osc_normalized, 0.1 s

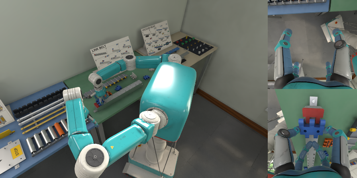R 461 44 81, -7 -13 -99, 36 -93 9, 38, tips 0 -46 123, 41 0 122, 0 6 113, -7 0 113. L 369 363 251, 0 0 -100, 27 -96 0, 126, tips 0 73 123, 73 0 123, 0 -73 123, -73 0 123. Base. Camera -35 682 951, 26 -67 -70, -92 -39 2

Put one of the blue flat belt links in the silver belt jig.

[0.002, 0.001, -0.016, 0.003, -0.007, 0.000, 0.63, 0.000, 0.000, 0.000, 0.000, 0.000, 0.000, 0.000, 0.000, 0.000, 0.000, 0.000, 0.000, 0.000, 0.000, 0.000, 0.000, 0.000, 0.000, -1.00, 0.000, 0.000, 0.000, 0.000, 0.000, 0.000, 0.000, 0.000, 0.000, 0.000, 0.000, 0.000, 0.000, 0.000, 0.000]
